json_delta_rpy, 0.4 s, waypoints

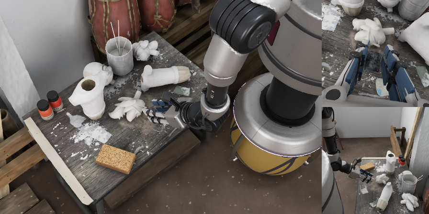R 470 132 73, 63 -43 -64, -56 -83 0, 33. Camera 418 779 1105, 3 -54 -84, -100 -5 0

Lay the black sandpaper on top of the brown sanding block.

{"arm": {"position": {"x": 67.3, "y": 90.5, "z": 28.5}, "rotation": {"roll": -0.4, "pitch": 0.4, "yaw": 22.9}}}
